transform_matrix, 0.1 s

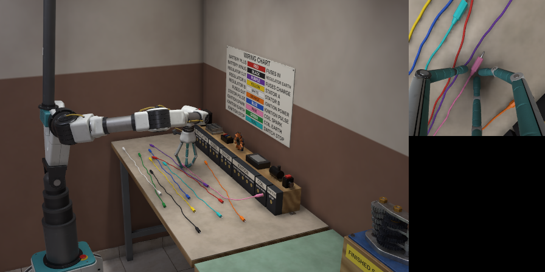R 652 -123 13, 0 12 -99, 100 5 1, 18, tips 0 -27 200, 10 4 200, -7 4 200. Base. Camera -322 -2151 997, 44 83 -34, 88 -47 0
matrix: -0.049 0.999 0.000 0.652 0.992 0.049 0.119 -0.123 0.119 0.006 -0.993 0.013; gripper: 0.018; thumb: 0.000 -0.027 0.200; index: 0.010 0.004 0.200; middle: -0.007 0.004 0.200
base: 0.000 0.000 0.000

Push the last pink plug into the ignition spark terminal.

matrix: -0.048 0.999 -0.007 0.651 0.978 0.049 0.201 -0.111 0.201 0.003 -0.980 0.010; gripper: 0.019; thumb: 0.000 -0.026 0.199; middle: -0.008 0.007 0.201
